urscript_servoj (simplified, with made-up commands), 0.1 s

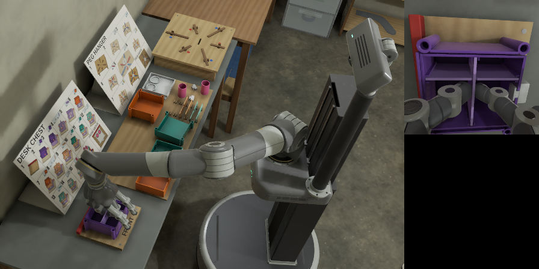R joints -48 67 -58 68 28 94 160, 683 237 77, -11 3 -99, -96 27 11, 0, tips 0 -12 175, 30 95 176, 0 11 178, -30 95 176. Torso joints 711. Base. Camera 458 1107 1608, -6 -63 -77, -100 -3 9
servoj([-0.8371, 1.1719, -1.0193, 1.1830, 0.4877, 1.6443, 2.7859])
rq_move(255)
set_thumb([0.000, -0.012, 0.175])
set_index([0.030, 0.095, 0.176])
set_middle([0.000, 0.011, 0.178])
set_ring([-0.030, 0.095, 0.176])
set_torso([0.711])
set_base([0.000, 0.000, 0.0000])

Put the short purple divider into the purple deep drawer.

servoj([-0.8381, 1.1599, -1.0231, 1.1807, 0.4735, 1.6580, 2.7841])
rq_move(247)
set_thumb([0.000, -0.016, 0.175])
set_index([0.030, 0.097, 0.175])
set_middle([0.000, 0.015, 0.178])
set_ring([-0.030, 0.097, 0.175])
set_base([0.000, 0.000, 0.0003])
